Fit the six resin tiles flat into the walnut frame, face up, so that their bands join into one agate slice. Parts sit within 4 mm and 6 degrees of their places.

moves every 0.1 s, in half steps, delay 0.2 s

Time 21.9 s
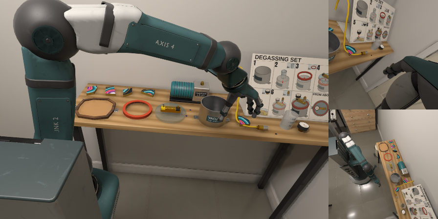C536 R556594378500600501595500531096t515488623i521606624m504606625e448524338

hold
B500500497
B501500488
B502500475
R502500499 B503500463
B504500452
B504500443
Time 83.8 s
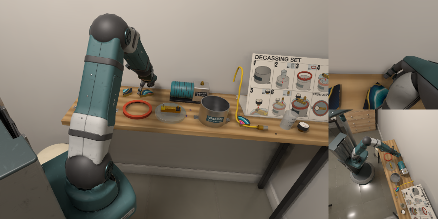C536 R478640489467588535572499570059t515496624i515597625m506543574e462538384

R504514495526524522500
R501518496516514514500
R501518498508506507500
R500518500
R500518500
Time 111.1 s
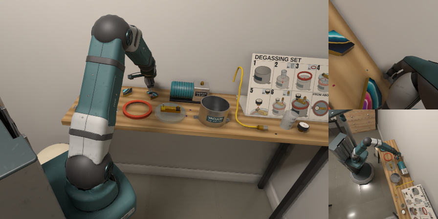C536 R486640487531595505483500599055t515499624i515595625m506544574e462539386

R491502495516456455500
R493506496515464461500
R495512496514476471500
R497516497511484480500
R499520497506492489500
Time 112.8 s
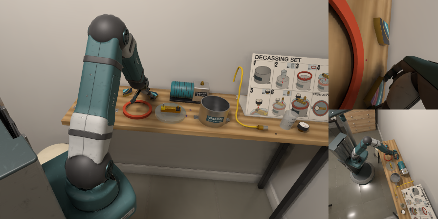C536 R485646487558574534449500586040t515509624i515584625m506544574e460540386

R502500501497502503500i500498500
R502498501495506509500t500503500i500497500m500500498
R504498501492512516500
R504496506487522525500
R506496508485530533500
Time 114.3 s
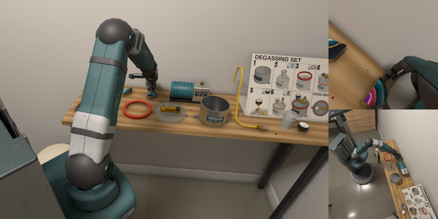C536 R487645488502600499523500597040t515509624i515584625m506544570e464542389

hold
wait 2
Rt501507500i500493500
Rt501512500i500489500m500500497
R501496498t501513499i500488499
R499490497t501513499i501488499m500500497
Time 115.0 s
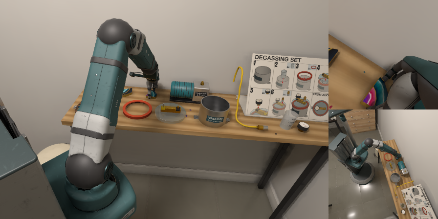C536 R487645488498600501529500596039t515509624i515583625m506544570e465542389

R496484499i501487499m500500497
R490480499500498500500m500500497
R470476494500494500500m500500497
R448474486498490499500
R420472479498486499500m500501498
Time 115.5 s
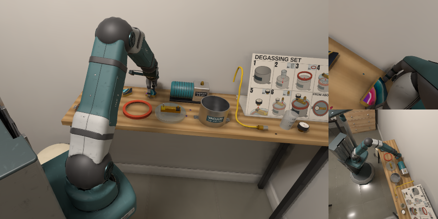C536 R485642488498600501528500596038t516510624i515582625m506544565e463540386

R402474473498482499500
R390480463498480499500
R386488455498478499500
R388498449498478499500
R392506444497478501500
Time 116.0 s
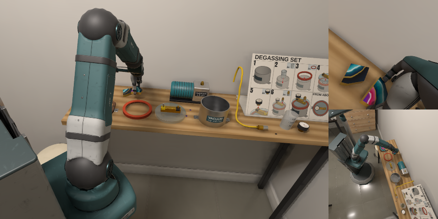C536 R461635480498600500512501599039t516510624i515582625m506545563e454533377

R400512440496480501500
R414512443497482501500
R436510457498486499500
R459506471498490499500
R477504486
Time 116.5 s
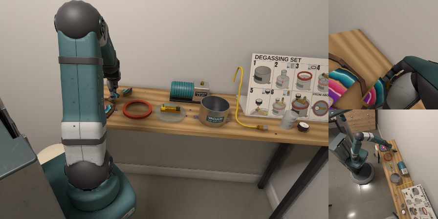C536 R437637465499600498493502600039t516510624i515582625m506545563e448529368

hold
R494500498499500502500
hold
Rt499512499
hold
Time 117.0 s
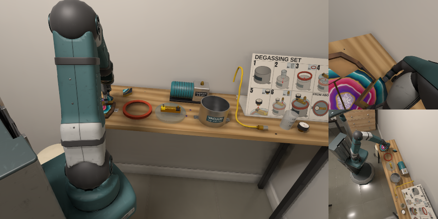C536 R433638462499600497490503599039t516510624i515582625m506545563e447529367

hold
R502504501
R502508501t501512499i501489499
R502510501500500500500t500496501i499506501m500499508
R502510501i499508501
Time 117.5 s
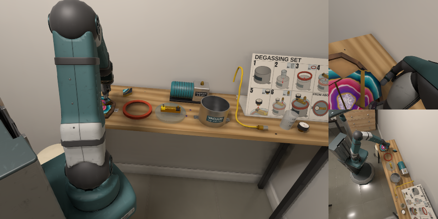C536 R433639462499600497490503599022t515521623i516570624m506545563e447529368

R501508498i500510501
Ri500505500m500500505
Rm500500504
hold
Ri500499500
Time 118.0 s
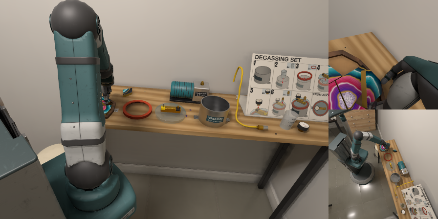C536 R433640462499600497490503599030t515516625i515578625m506543573e447530369

Rt500495500i500504500
R500494500t500492500i500507500
R500486500
R500478500
R500474500499504502500
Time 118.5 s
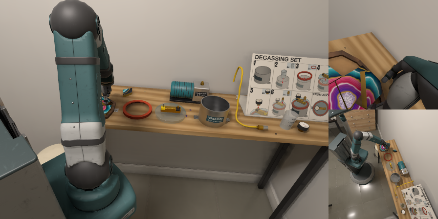C536 R433639462499600497490503599039t515510625i515584625m506544574e447529368

R500476500496512507500
R497484501494520513500
R497496503491532520500
R495506502489542526500
R496510501489544526500
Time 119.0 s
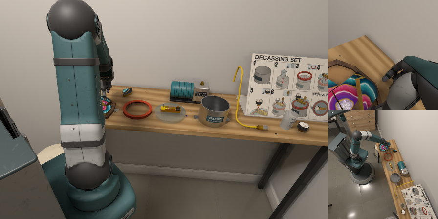C536 R432634463489599494505507600041t515508624i515585625m506544574e448528366

R496510501492540523500
R497514501494530517500
R500518500496520511500
R500520500
R500520500
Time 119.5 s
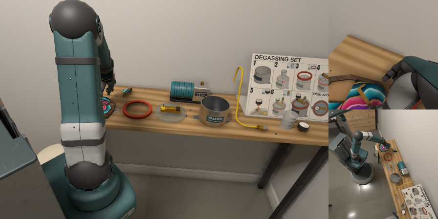C536 R430638463468594494534518592041t515508624i515585625m506544574e447530369

R500516500502500501500
R500512500
R501506498500500500500
hold
hold
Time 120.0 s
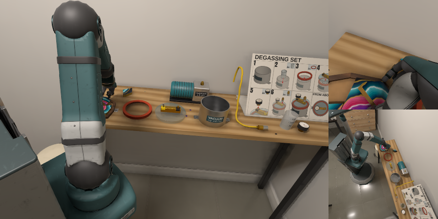C536 R430641463467594494535518592041t515508624i515585625m506544574e447530371

Rt500506500i500495500
Rt500513500i500488500
Rt500513500i500488500
Rt501500500i500499500
Rt501502499i501497499m500500498
Ri501496499m500500497
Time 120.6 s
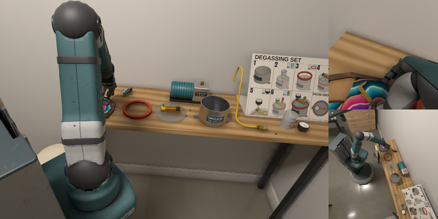C536 R430641463467594494535518592030t515516625i515578625m506544574e447530371

Rt500505499i501495499m500500497
Ri500495500m500500497
Rt500505500m500500497
Rm500500497
Rm500500497
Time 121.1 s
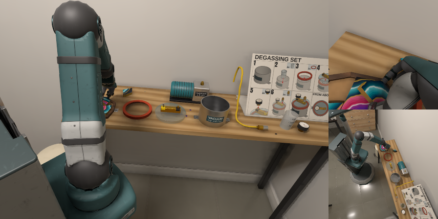C536 R430641463467594494535518592029t515516624i515577625m506544570e447530371

Rt500506499i501494499
Rt500509499i501492499m500500497
Ri501491499
R500496500t501510499i501491499m500501497
R499492502
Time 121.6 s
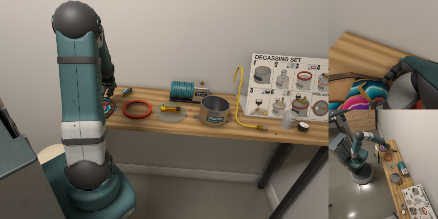C536 R430641463467594494535518592028t515517624i515576625m506544565e447530371

R501486504
R500484506
R499486521504502501500
R497490541508502501500
R495496564514500503500
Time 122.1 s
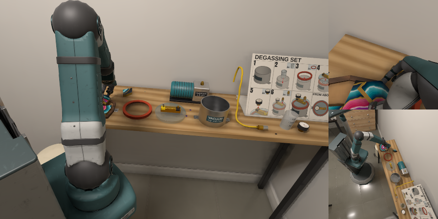C536 R430638465467594495536517592028t515517624i516576625m506545563e447530371

R494502580520502503500
R493512582522502503500
R494520574518500502500
R496522556515500501500
R498522537
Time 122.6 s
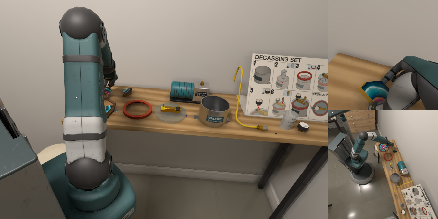C536 R428640486465593510536504593028t515517624i516576625m506545563e446537383

R500520519
R500518506502500501500
R500514500
R501510498502500501500
hold
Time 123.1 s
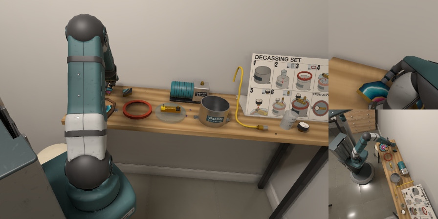C536 R427645491465593513536500593028t515517624i516576625m506545563e446541389

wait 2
Rt500507499i500492499m500500499
R503502499502506505500t500506499i500494499m501500500
R503504499504512512500t500505499m500500501
R504504495510520520500t500504500i500495500m500500503
R504504493516528529500i500496500m500499503
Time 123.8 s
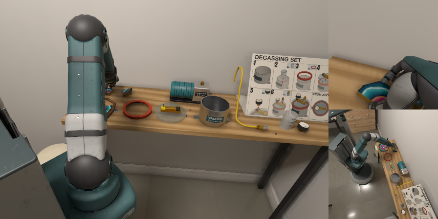C536 R428646491461591517540500592029t515517624i515576625m507545563e446541389

R504506493521532537500t500504500m500499503
R506508494525530538500t500503500m500499502
R506508494528526537500i500497500m500500502
R504508493526522534500m500500502
R504506495521514526500
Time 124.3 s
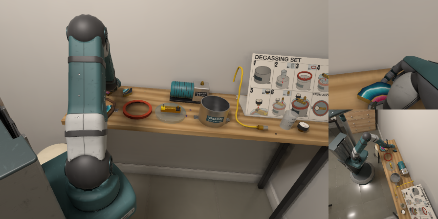C536 R428646490444569546562499578029t515516625i515576626m507544567e446542390

R503504497515508518500
R501502498508504509500m500500501
hold
hold
hold
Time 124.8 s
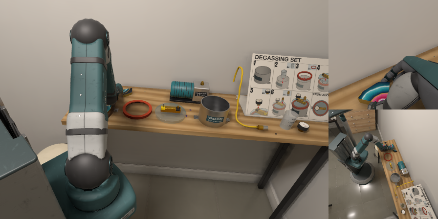C536 R428647490439555557568500573029t515516625i515577626m507544569e446544393

Rt500501500i500498500
Rt499500500i500499500
Rt500498500i500502500
Rt500496500i500504500
Rt500489500i500511500m500500501
Rt500483500i500517500m500500503
Rm500500503
Rt500493499i501507499m500500503
hold
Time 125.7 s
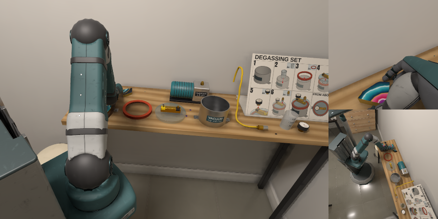C536 R428647490439555557568500573053t515500625i515594626m507544572e446545393

hold
hold
R500498500m500500501
R500496500i500499500
R500492500
R500486500
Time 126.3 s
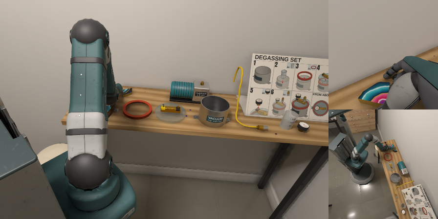C536 R428646490439555557568500573056t515499624i516595625m507543574e446544393

R500480500498500499500
R500478500494496494500
R499480502485492482500
R496482505478484471500
R496488505471476462500
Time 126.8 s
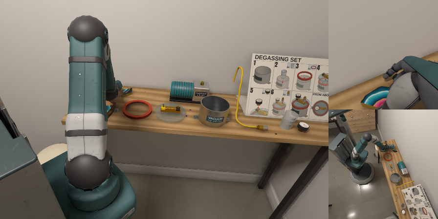C536 R428642490442565550565500576055t515499624i516594625m506543574e446541388

R494492504469468455500
R492492506471462454500
R492494506478456454500
R490496503481452456500
R490496503487450458500
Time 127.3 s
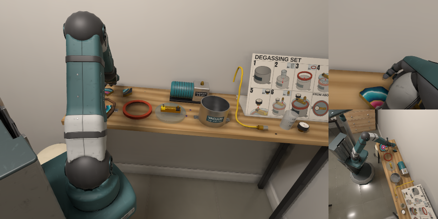C536 R427641490462591517539499592055t515499624i516594625m506543574e446539386

R489496502491448459500
R489498501496446461500
R490498499501446460500
R488498498505444461500
R486500497508444463500
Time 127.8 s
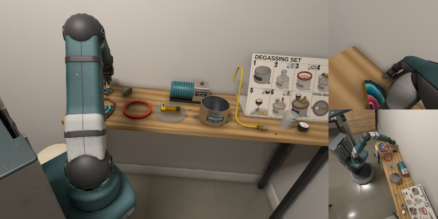C536 R426640490498600500490500599055t515499624i516594625m506543574e444540388

R489500496513446462500
R491500495517448463500
R490500492523450463500
R490502492527450463500
R494504492529456465500
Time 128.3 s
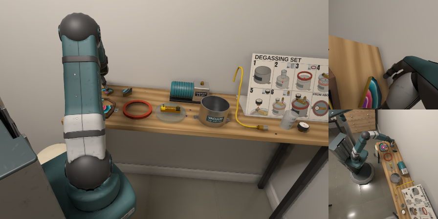C536 R424640489529593521442499581055t515499624i516594625m506543574e442539386

R496504492532462469500
R496508492529472476500
R498516495520482484500
R499520497512490489500
R500520500
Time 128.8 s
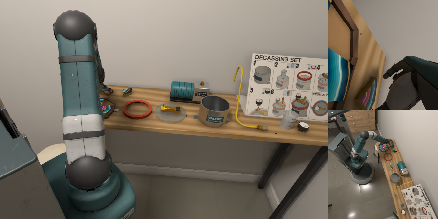C536 R423642489540574554419500559055t515499624i516594625m506543574e441538384

R500516500
R500514500
R500510500
hold
hold
